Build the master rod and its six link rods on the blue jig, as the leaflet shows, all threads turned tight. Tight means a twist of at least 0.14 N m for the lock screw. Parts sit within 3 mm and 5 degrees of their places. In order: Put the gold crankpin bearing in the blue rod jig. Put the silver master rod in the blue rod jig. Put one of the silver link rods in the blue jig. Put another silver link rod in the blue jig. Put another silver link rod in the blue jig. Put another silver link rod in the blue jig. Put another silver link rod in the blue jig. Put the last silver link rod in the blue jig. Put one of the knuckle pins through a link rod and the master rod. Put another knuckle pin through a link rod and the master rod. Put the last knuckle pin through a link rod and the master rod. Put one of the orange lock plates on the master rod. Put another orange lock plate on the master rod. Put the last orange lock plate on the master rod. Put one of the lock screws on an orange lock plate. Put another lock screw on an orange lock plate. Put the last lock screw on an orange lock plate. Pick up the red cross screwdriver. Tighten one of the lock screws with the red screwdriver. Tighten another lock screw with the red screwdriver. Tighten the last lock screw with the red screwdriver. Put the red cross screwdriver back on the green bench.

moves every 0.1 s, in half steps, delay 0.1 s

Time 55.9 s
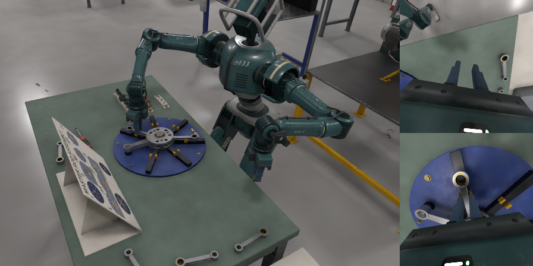C537 R443729551499600500535501594014e451648621 L562707462499600500509500400028e632666489

hold
hold
hold
hold
hold
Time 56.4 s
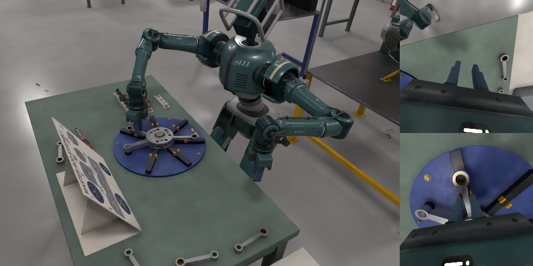C537 R444729551500600500536501593022e451648621 L562707462499600500509500400028e632666489

hold
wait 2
R498476504 L499504480502492499504
R496450514 L496510454502484499500
R488438546 L494520423500476500500
R479440585 L491528397499468498500
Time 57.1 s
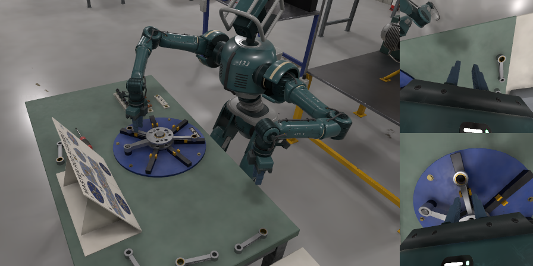C537 R443726551499600500536501593028e451645623 L562708459500600500513501401028e629666488

R470456609500500497500e492472610 L490530387499462498500e435504478
R468474619e497484613 L489530385497462500500
R469484623e500506621 L491534394497464500500
R469486623e506526624 L492540408497466500500
R466484623 L494546435497474500500
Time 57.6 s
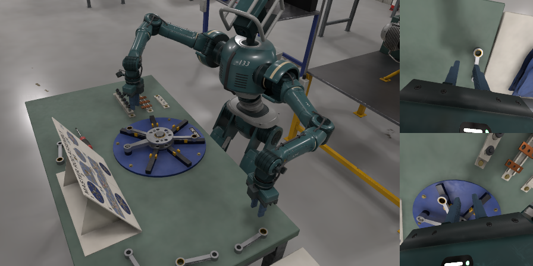C537 R435713580500600499536501593028e450640653 L559717429500600502546501411032e611668482

R466482623 L496548460497482500500
R469484621e529540603 L499538480497490500500
R471486614e532544590 L499526493
R474488598 L499512498
R479490576
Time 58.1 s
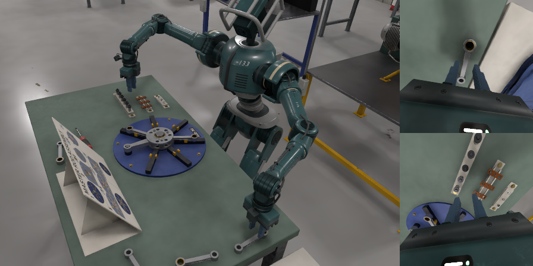C537 R426709613500600499536501593028e456650683 L559728419500600501559500419032e600672481

R486494553 L502502499
R491496533502500499500
R494498515
R498500504
hold
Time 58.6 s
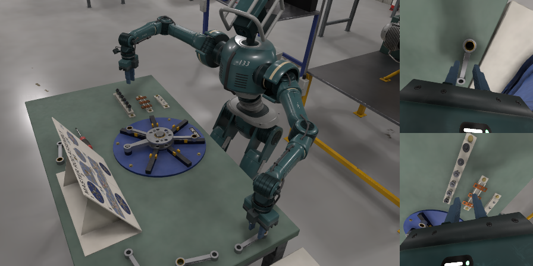C537 R423707626500600499536501593028e461655691 L559728419500600500559500419032e600672481

hold
hold
L496510498
L493522498
L494530499
L497530500498500501500
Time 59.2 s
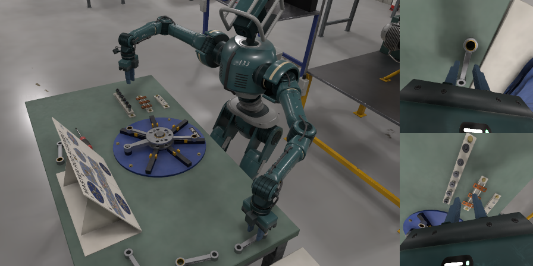C537 R423707626500600500536500593028e461655691 L558731419500600501559500419032e599673481

L497524500
L500514500
L500506500
hold
hold
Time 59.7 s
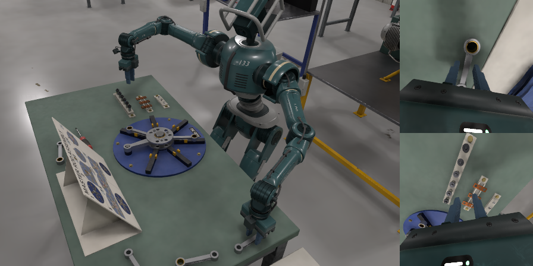C537 R423707626500600500536500593028e461655691 L558736419500600500559500419032e599675481

L500500500500500500468
hold
hold
hold
hold
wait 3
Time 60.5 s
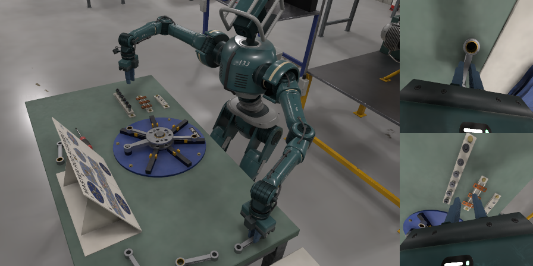C537 R423707626500600500536500593028e461655691 L558736419500600500559500419014e599675482

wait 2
L498478501
L498450504500498500500
L491418518500496500500
L482400538500494500500
L469416566501492502500e540474501
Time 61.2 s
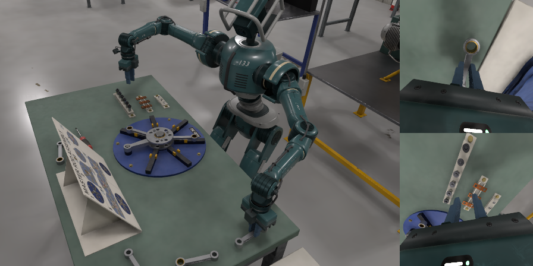C537 R423707626501600500536500593028e461655691 L557726420500600500560500420014e601672481

L458450594501492502500e545484505
L452478609500492500500
L450494613503492500500
L448500614503492500500
L447500615501494502500
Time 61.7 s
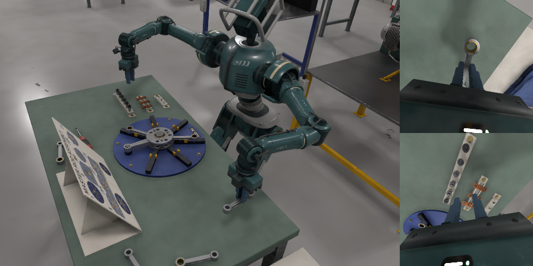C537 R423707626501600500536500593028e461655691 L546714444500600500565500424014e610669482

L447500615501494502500
L447500615503492500500e476498496
L448500614503492500500
L447500615501494502500
L447500615501494502500
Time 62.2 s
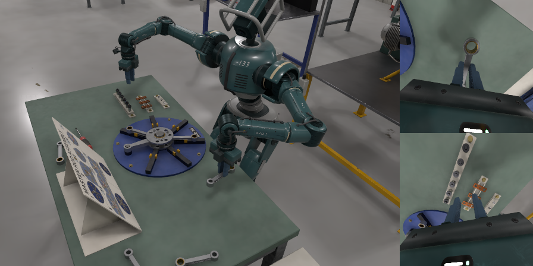C537 R423707626501600500536500593028e461655691 L532714475500600500570500429014e606669481

L448498614500492500500
L449498611502492499500
L449498611503494500500
L452500612501494502500e418502513
L450500613500492500500e410500519
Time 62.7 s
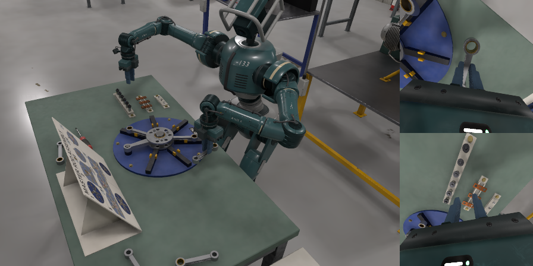C537 R423707626500600500536500593028e461655691 L517714506500600500575500434014e587672482

L450498613500492500500e402500528
L450498610501494502500e405504536
L449498609501494502500e404502544
L450498610501492502500e405496551
L449498611500492500500
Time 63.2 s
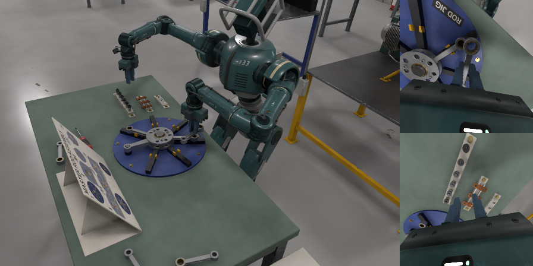C537 R423707626500600500536500593028e461655691 L503714537500600500579500439014e561672490

L449500611500494500500
L452508606500494503500
L459516595500494503500
L470534568501496502500
L480548539501496502500
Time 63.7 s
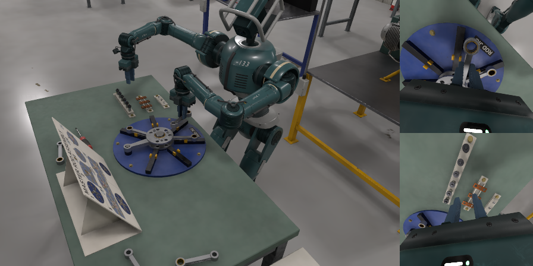C537 R423707626500600500536500593028e461655691 L490716566500600500583500444014e538673509

L491542515
L500526503500500500500
R500500500 L502512499
hold
hold
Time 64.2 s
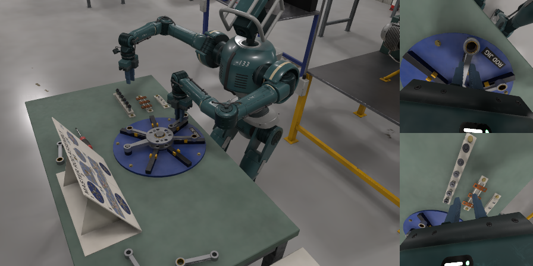C537 R423707626500600500536500593028e461655691 L488725571500600500584500446014e535678513

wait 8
L503500500
L503504500
L503508503
L501510502
L500510500
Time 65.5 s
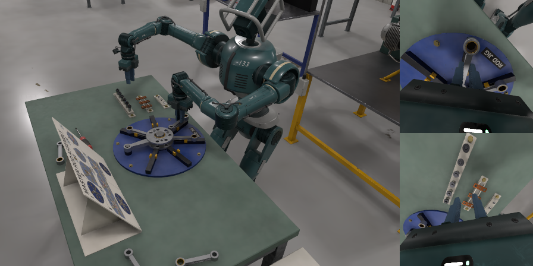C537 R423707626500600500536500593028e461655691 L488726571500600500584500446014e535678513

L500510500
L500508500
L499506496
L498502494
L495502491
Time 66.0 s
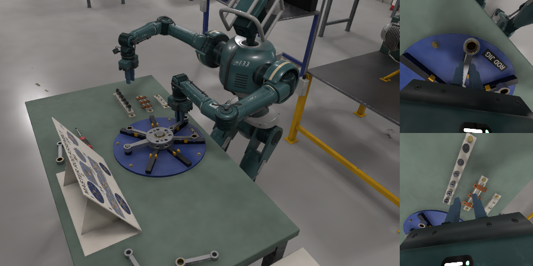C537 R423707626500600500536500593028e461655691 L488728571500600500584500445014e536679513

L493502488
L493502488
L493502488
L493502488
L493502488
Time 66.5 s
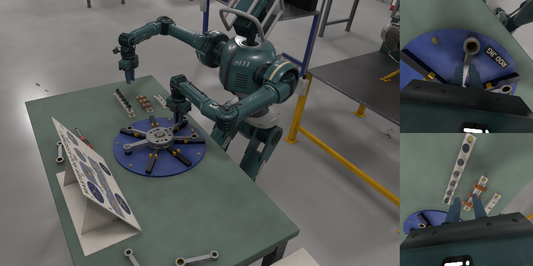C537 R423707626500600500536500593028e461655691 L487728569500600501584500445014e536679513

L493500488
L493500488
L494500489
L494500489
L494500489
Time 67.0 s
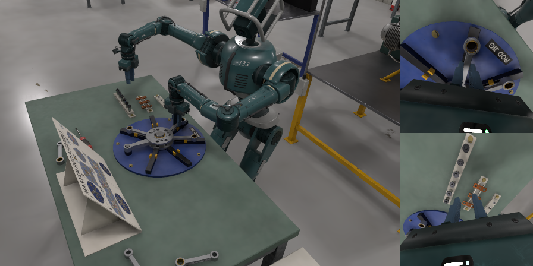C537 R423707626501600500536500593028e461655691 L485728567500600501584500446014e537679512

L496500488
L496500488
L496500488
L496500493
Le497494503
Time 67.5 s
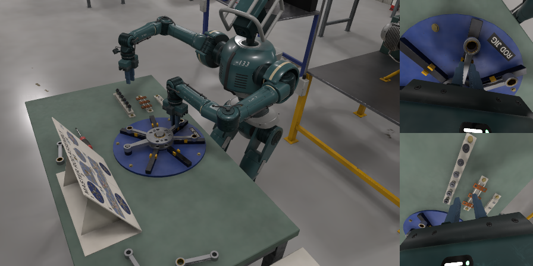C537 R423707626501600500536500593028e461655691 L483728564500600501584501445014e537679511

L502500499
hold
hold
hold
L502500499500500500514
hold
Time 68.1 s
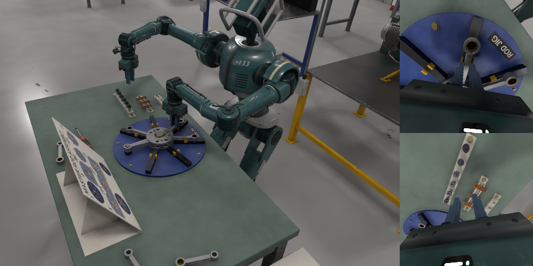C537 R423707626501600500536500593028e461655691 L483728563500600501584501446014e537678511

hold
hold
hold
hold
hold
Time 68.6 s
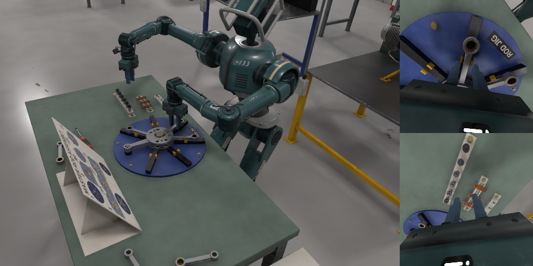C537 R423707626501600500536500593028e461655691 L483728563500600501584501446028e537678511

L498478501
L498454501
L500440500
L500440500
L500454500
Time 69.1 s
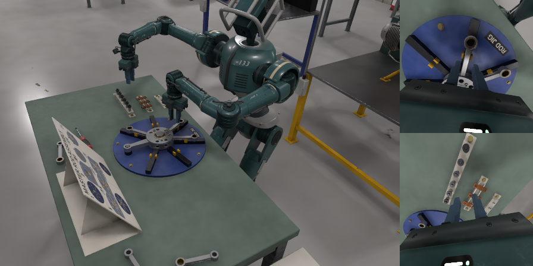C537 R423707626500600500536500593028e461655691 L483718563500600501584501446028e537675511

L500474500
L500488500
hold
hold
hold
B499499502
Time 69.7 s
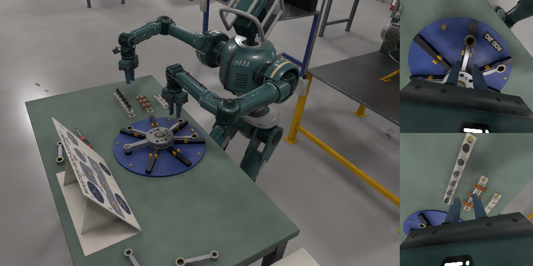C537 R423707626500600500536500593028e461655691 L483713563500600501584501446028e536671511

B498497509
L500500500 B498494520
B497491530
B496489540
B495486549
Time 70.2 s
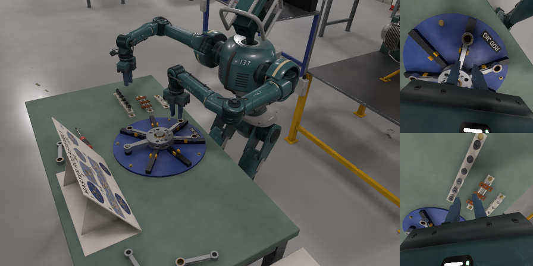C537 R421707619501600500529500596028e456655687 L485713560500600501587501452028e541671512

B494484556
B493481564
B493480569
B493478574
B492477577
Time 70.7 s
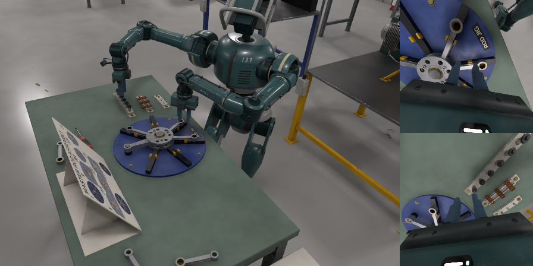C537 R419707593501600500506500600028e437655669 L495713552500600501596501473028e559671517

B492477578
B492478578
B493477578
B493478575
B493479572
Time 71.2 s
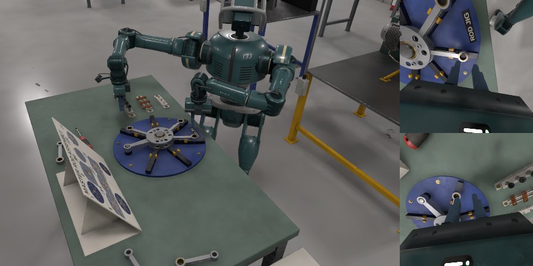C537 R425707561501600500476500597028e420655639 L510713544499600501600501503028e581671530

B493481566
B494483559
B495485552
B495487543
B496490534
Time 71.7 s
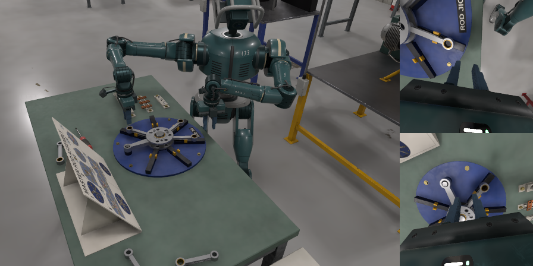C537 R436707538501600500455500589028e413655612 L522713541499600500597501526028e596671545

B497493525
B498496515
hold
hold
B500500500
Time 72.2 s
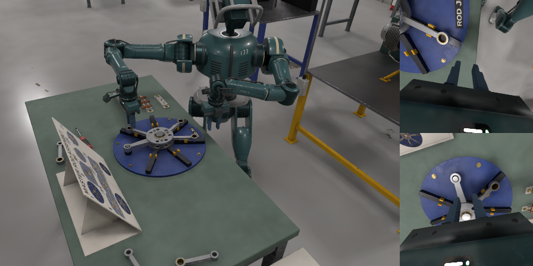C537 R440707533501600500449500586028e412655603 L526713541499600500595501532028e600671551

E490501
E467503
E435506
E402509
E376511
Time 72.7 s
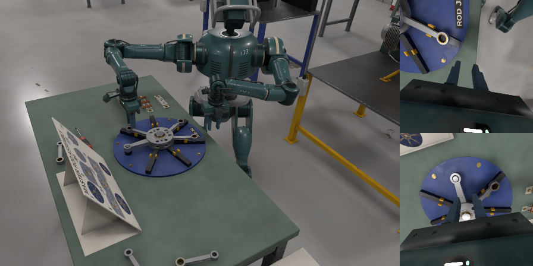C537 R440707533501600500449500586028e412655603 L526713541499600500595501532028e600671551

E360513
E355513
E363513
E382511
E412508
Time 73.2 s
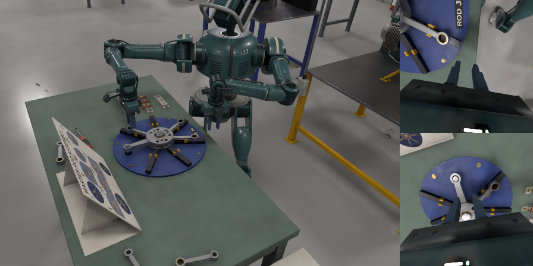C537 R440707533501600500449500586028e412655603 L526713541499600500595501532028e600671551

E447505
hold
hold
hold
hold
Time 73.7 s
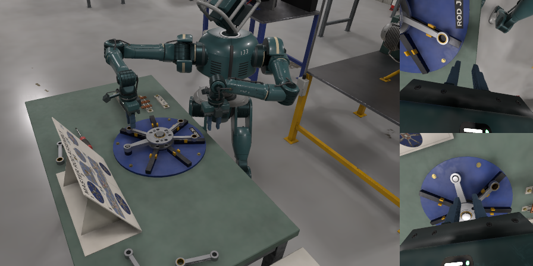C537 R440707533501600500449500586028e412655603 L526713541499600500595501532028e600671551

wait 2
R483502500500490503504 L526498499
R460506497498476506500 L557498500
R430512493497458510500 L590496499
R404514491496442515500 L613494499e610498517
R388516489496434519500 L626494498e626478528
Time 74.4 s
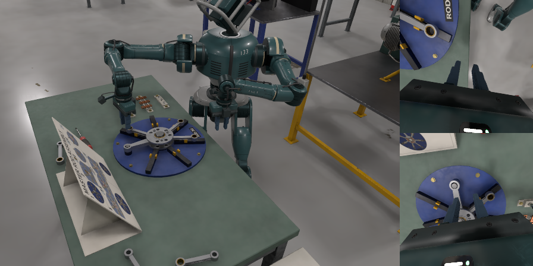C537 R431708532496600499434498575032e411657604 L538713541499600500595501532028e611672552

R387516488496430519500 L627494500e619474538
R387516488496430519500 L626494498
R384518489496428519500 L627494497
R387516488496428519500 L626492498
R388516487496430519500 L627494500
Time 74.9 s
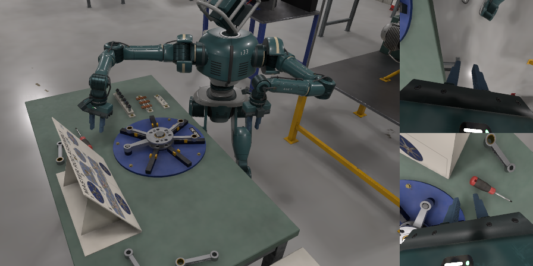C537 R401713529484598488403486521032e410661610 L572711541499600500595501532028e643669564

R395514484494434518500 L627494500
R404514481495442516500 L627494497
R413522473497466510500 L627494497
R422532464498488506500 L627494497e556490586
R445544470 L627496497e543484579
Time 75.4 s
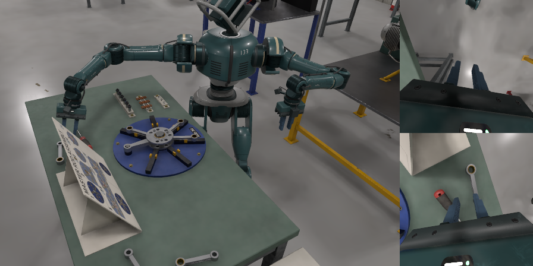C537 R373718524480595475408473470032e410661607 L607709541499600500595501532028e666668586

R470550480 L626494498
R487540490 L620494499500500497500
R496526495 L616494498
L598496498
L578496498
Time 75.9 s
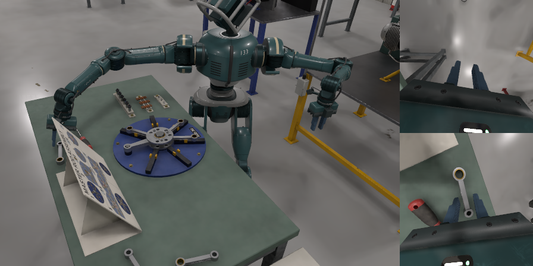C537 R365729519480595475409472469032e413662597 L641708540500600500595500532028e675666606

R500500500 L553498499
L531498498
L516500499
L504500501
hold
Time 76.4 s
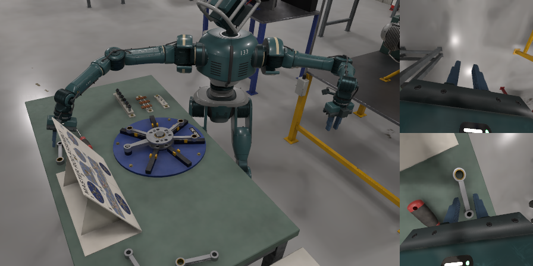C537 R365729519479594474409472469032e414662597 L654707540500600500595500532028e676666611

hold
hold
R497512500
R497524500
R497530500498498499500
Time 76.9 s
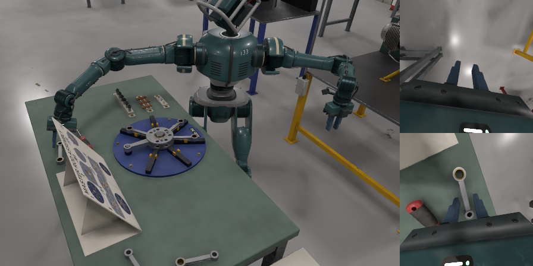C537 R364731519480595475409472469032e414663596 L654707540500600500595500532028e676666611

R497530500
R499522502500500500500
R500514500
R501508498
hold
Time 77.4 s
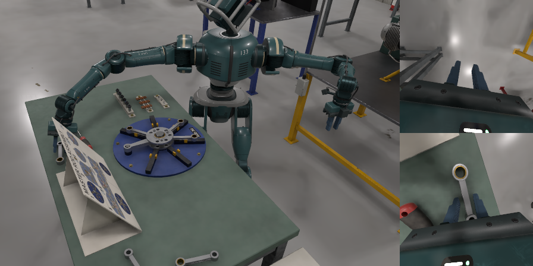C537 R364737519480595474409472469032e414665595 L654707540500600500595500532028e676666611

hold
R500500500500500500468
hold
hold
hold
hold
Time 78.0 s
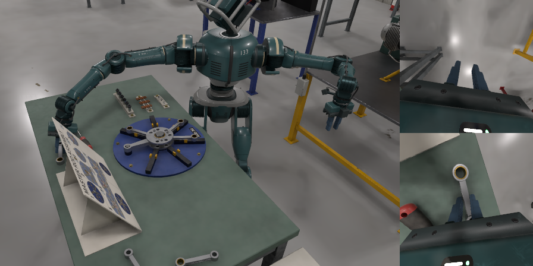C537 R364737519480594474409472469016e414665594 L654707540500600500595500532028e676666611

hold
hold
hold
R502478501
R502450504
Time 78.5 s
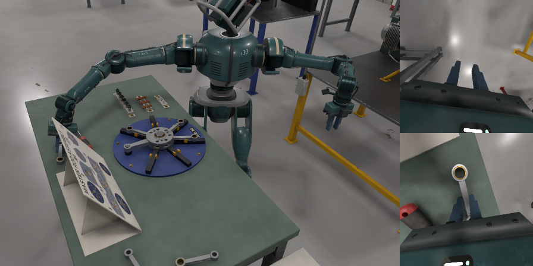C537 R364737519480594474409472469015e414665595 L654707540500600500595500532028e676666611

R508416516498500499500
R519396534
R535412563
R551446582501500498500
R578476573501504496500
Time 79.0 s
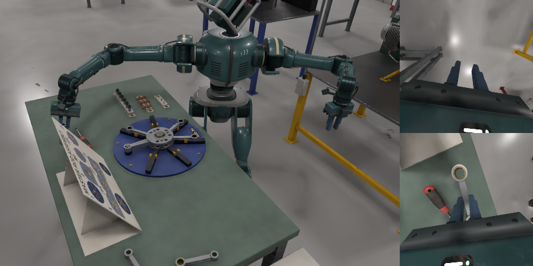C537 R370715530480594474409472469014e410663610 L654707540500600500595500532028e676666611

R603492546500510493500
R614498504502514491500
R619500471503516490500
R620500452501516488500
R620500449501518488500
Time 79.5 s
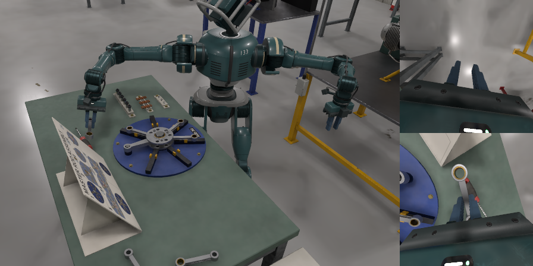C537 R398713533484596476404479479014e409668623 L654707540500600500595500532028e676666611

R619498451501518488500e508468436
R619498451501518488500e512462430
R618498451500518490500e517458430
R618498451500516490500
R616496451500516490500
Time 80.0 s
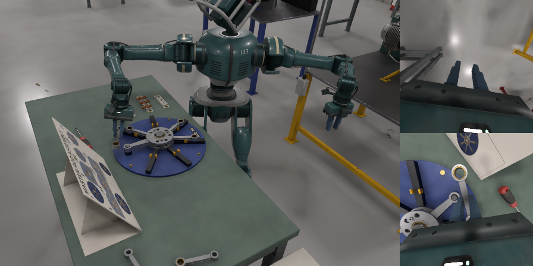C537 R430714520490597480401489496014e411658605 L654707540500600500595500532028e676665611

R616500451501518488500
R611508455501518488500
R603518462500516490500e542480429
R575534476499512492500
R543546489499508494500
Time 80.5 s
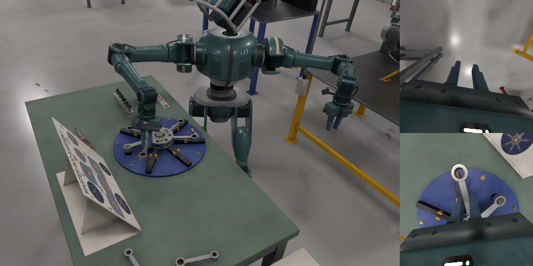C537 R460717509496598482401498511014e422651583 L654707540500600500595500532028e676665611

R517544497
R503528500
R499512502
hold
R500498500
